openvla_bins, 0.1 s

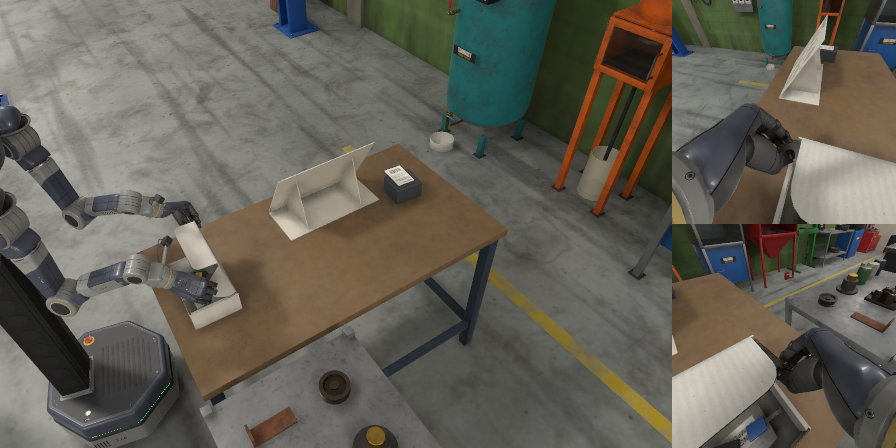R -391 191 1558, 29 22 93, 89 28 -35, 0, tips 17 43 123, 21 57 125, 4 54 123, -12 51 120, -28 55 110. L -484 9 1733, 55 74 38, -41 64 -64, 4, tips 15 -33 124, 21 -51 125, 4 -52 124, -12 -51 122, -27 -53 109. Base. Camera 2186, -4 -72 -69

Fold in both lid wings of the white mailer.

128 128 128 128 128 128 0 128 128 128 128 128 128 128 128 128 128 128 128 128 128 128 128 128 128 128 128 128 0 129 123 125 128 131 127 128 130 127 128 129 127 128 129 128 128 128 128
